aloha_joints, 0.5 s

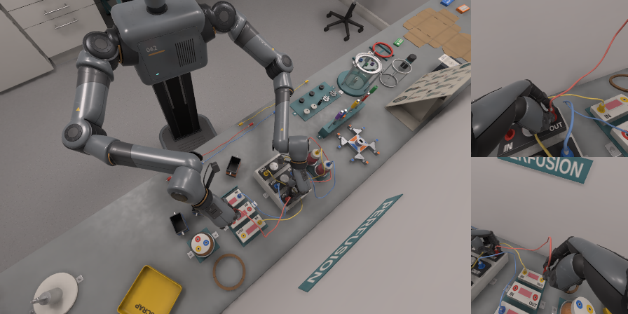R joints 66 46 -56 87 66 -56 52, 707 -51 1038, -6 36 -93, 99 16 0, 0, tips 17 42 122, 25 62 126, 6 38 117, -14 43 56. L joints 44 47 -50 78 47 -37 60, 741 202 887, 14 -42 -90, -98 -17 -7, 0, tips 17 -45 121, 25 -64 127, 6 -36 116, -14 -43 57. Torso joints 665. Base. Camera 809 -139 1780, -33 23 -92, 46 89 6
[0.768, 0.819, -0.876, 1.358, 0.816, -0.649, 1.047, 0.00, 0.017, -0.045, 0.121, 0.025, -0.064, 0.127, 0.006, -0.036, 0.116, -0.014, -0.043, 0.057, 1.149, 0.798, -0.971, 1.523, 1.145, -0.979, 0.902, 0.00, 0.017, 0.042, 0.122, 0.025, 0.062, 0.126, 0.006, 0.038, 0.117, -0.014, 0.043, 0.056, 0.665, 0.000, 0.000, 0.000]

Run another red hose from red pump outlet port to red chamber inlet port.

[0.767, 0.796, -0.893, 1.317, 0.825, -0.641, 1.030, 0.00, 0.025, -0.085, 0.092, 0.022, -0.026, 0.109, 0.006, -0.030, 0.110, -0.013, -0.042, 0.057, 1.155, 0.788, -0.973, 1.505, 1.149, -0.978, 0.894, 0.00, 0.026, 0.082, 0.097, 0.022, 0.024, 0.104, 0.006, 0.030, 0.110, -0.013, 0.043, 0.056, 0.664, 0.000, 0.000, 0.000]
